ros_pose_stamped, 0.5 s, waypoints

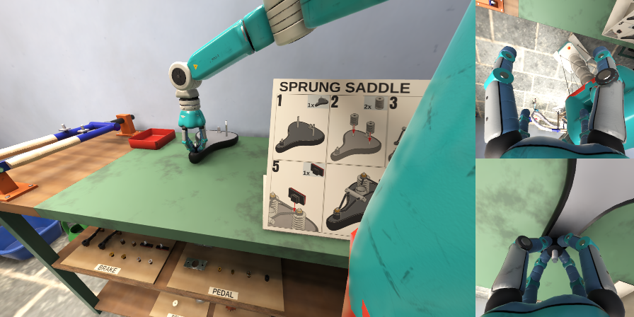R 568 -343 53, 0 1 -100, -97 -22 0, 16, tips 0 -14 122, 15 0 123, 0 15 123, -15 0 123. L 420 -9 524, 0 0 -100, 0 -100 0, 126, tips 0 73 123, 73 0 123, 0 -73 123, -73 0 123. Base. Head -49 29. Camera 137 -68 277, 58 -66 -48, -75 -66 0
right_pose: {position: {x: 0.5682, y: -0.3435, z: 0.0526}, orientation: {x: -0.783, y: 0.623, z: 0.004, w: 0.002}}
right_gripper: {position: 0.0162}
right_thumb: {thumb_x: 0.0000, thumb_y: -0.0145, thumb_z: 0.1225}
right_index: {index_x: 0.0149, index_y: 0.0000, index_z: 0.1227}
right_middle: {middle_x: 0.0000, middle_y: 0.0151, middle_z: 0.1228}
right_ring: {ring_x: -0.0147, ring_y: 0.0000, ring_z: 0.1230}
left_pose: {position: {x: 0.4198, y: -0.0091, z: 0.5244}, orientation: {x: 1.000, y: 0.000, z: -0.001, w: 0.000}}
left_gripper: {position: 0.1261}
left_thumb: {thumb_x: 0.0000, thumb_y: 0.0727, thumb_z: 0.1231}
left_index: {index_x: 0.0728, index_y: 0.0000, index_z: 0.1231}
left_middle: {middle_x: 0.0000, middle_y: -0.0728, middle_z: 0.1231}
left_ring: {ring_x: -0.0728, ring_y: 0.0000, ring_z: 0.1231}
base: {forward: 0.0000, left: 0.0000, turn_left: 0.000}
head: {pan: -0.850, tilt: 0.498}

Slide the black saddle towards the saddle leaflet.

right_pose: {position: {x: 0.5521, y: -0.3292, z: 0.0555}, orientation: {x: -0.782, y: 0.623, z: 0.003, w: 0.006}}
right_gripper: {position: 0.0012}
right_thumb: {thumb_x: 0.0000, thumb_y: 0.0000, thumb_z: 0.1143}
right_index: {index_x: -0.0062, index_y: 0.0000, index_z: 0.1095}
right_middle: {middle_x: 0.0000, middle_y: -0.0065, middle_z: 0.1100}
right_ring: {ring_x: 0.0078, ring_y: 0.0000, ring_z: 0.1096}
left_pose: {position: {x: 0.4196, y: -0.0091, z: 0.5246}, orientation: {x: 1.000, y: 0.000, z: 0.000, w: 0.000}}
base: {forward: 0.0001, left: 0.0000, turn_left: -0.001}
